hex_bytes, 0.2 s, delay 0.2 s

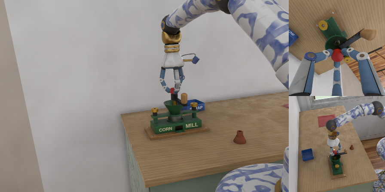R 105 192 873, 0 100 0, -77 0 -64, 24, tips 0 -20 146, 19 10 146, -17 10 146. Base. Camera 369, -2 23 97, 100 8 0

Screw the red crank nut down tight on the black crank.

80F7F88028017FFD74EED80D8047FC7EF8017F77F18047FA800800800
